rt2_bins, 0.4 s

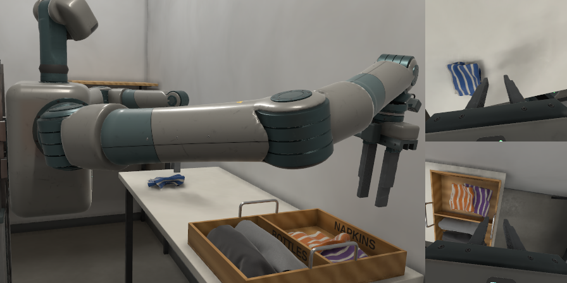R 658 -421 208, 0 9 -100, 0 -100 -9, 42. L 495 402 96, 0 1 -100, -12 -99 -1, 45. Base. Camera 10 -1048 445, 40 90 -16, 92 -40 4

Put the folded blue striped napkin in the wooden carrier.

0 128 128 128 128 128 128 172 127 162 105 128 128 139 171 128 128 128
